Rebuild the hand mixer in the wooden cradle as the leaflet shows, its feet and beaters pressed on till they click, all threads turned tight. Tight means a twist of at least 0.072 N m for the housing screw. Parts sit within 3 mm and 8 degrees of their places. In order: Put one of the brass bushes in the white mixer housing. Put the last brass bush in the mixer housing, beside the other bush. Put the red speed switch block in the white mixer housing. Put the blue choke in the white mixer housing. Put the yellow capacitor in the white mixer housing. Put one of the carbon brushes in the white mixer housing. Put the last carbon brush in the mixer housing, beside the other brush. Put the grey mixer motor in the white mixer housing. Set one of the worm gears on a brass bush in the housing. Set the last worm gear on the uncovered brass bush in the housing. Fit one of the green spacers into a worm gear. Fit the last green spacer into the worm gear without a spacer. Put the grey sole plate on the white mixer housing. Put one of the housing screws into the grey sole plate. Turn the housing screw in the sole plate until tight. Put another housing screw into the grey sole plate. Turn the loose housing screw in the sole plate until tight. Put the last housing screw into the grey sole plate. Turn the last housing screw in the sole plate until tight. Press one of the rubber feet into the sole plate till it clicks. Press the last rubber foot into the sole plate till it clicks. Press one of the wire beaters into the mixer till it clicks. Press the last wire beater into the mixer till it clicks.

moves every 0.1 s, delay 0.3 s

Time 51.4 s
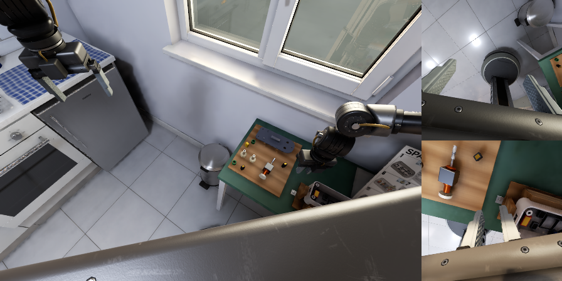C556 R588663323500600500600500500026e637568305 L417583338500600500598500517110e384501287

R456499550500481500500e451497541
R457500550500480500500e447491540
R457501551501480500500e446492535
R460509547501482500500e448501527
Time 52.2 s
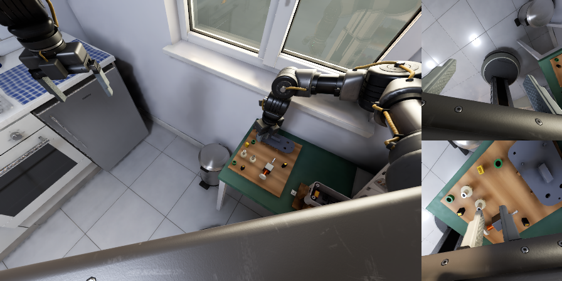C556 R555665362500600500587500550026e598570333 L417583338500600500598500517110e384501287

R499529503
R501516500
R501507499500500500500
hold
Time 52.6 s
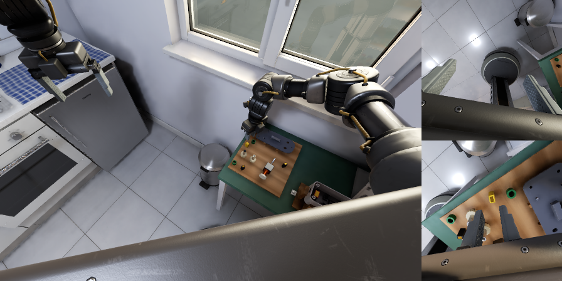C556 R548679369500600500581500559026e587578335 L417583338500600500598500517110e384501287

hold
R500501499
R500506499
R501512499
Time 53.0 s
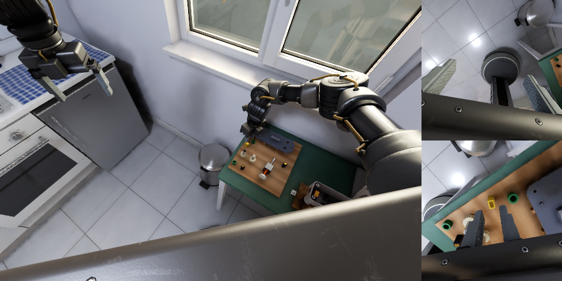C556 R548682369500600500581500559026e586579335 L417583338500600500598500517110e384501288

R500521500
R500527500500501500500
R500524499
R501516500
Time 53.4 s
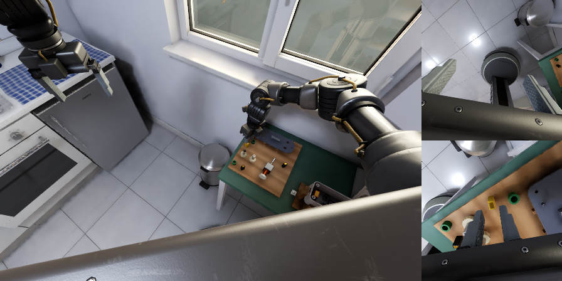C556 R549685369500600500581500558026e584582334 L417583338500600500598500517110e384501288

R500507500
R500503500
hold
R500500500500500500474
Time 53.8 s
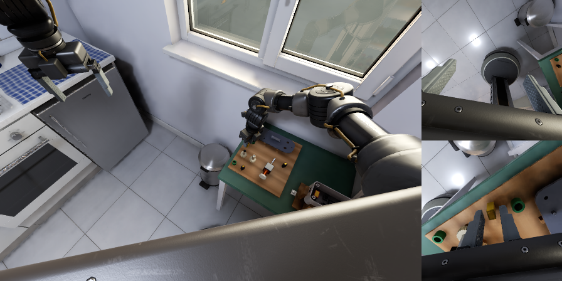C556 R548693369500600500582500558026e581587333 L417583338500600500598500517110e384501287

hold
hold
hold
hold
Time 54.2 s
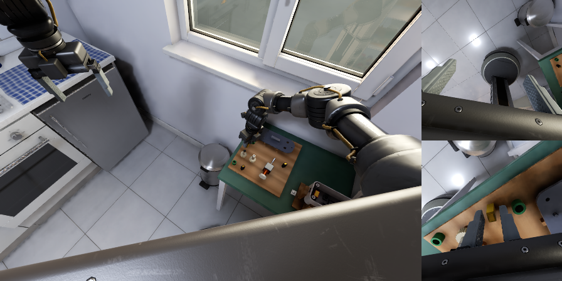C556 R548694369500600500582500558019e581587333 L417583338500600500598500517110e384501287

hold
R500495500
R500488500
R500475500
R500465500
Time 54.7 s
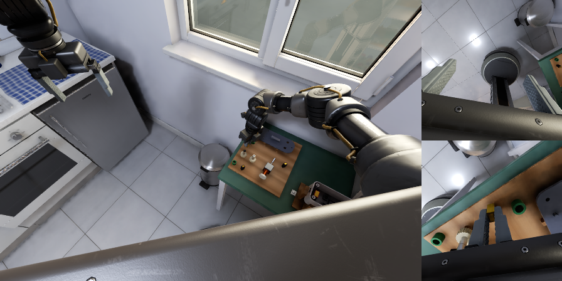C556 R548693369500600500582500558011e581587333 L417583338500600500598500517110e384501287

R500454500
R501449499
R506446495500502500500
R512450488500505500500
